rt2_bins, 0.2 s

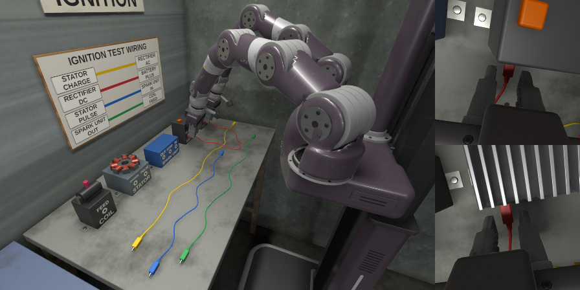R 549 -302 60, 26 -1 -97, -1 -100 1, 27. L 549 -142 62, 26 -15 -95, 0 -99 16, 27. Base. Camera 120 619 535, 32 -79 -53, -92 -39 1

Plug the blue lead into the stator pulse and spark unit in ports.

0 116 133 147 130 130 119 183 116 145 146 130 130 139 183 128 128 128
